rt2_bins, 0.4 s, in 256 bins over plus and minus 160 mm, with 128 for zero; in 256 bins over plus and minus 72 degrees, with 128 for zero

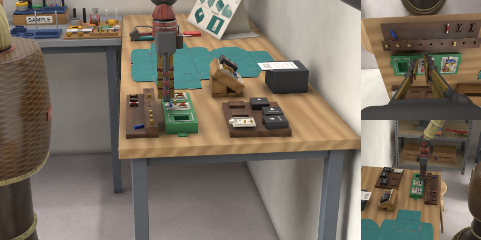R 527 -5 78, 0 0 -100, -9 100 0, 17. Base. Camera 569 -1565 603, 0 93 -36, 100 0 -1

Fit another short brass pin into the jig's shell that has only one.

0 104 102 125 128 128 127 222 128 128 128
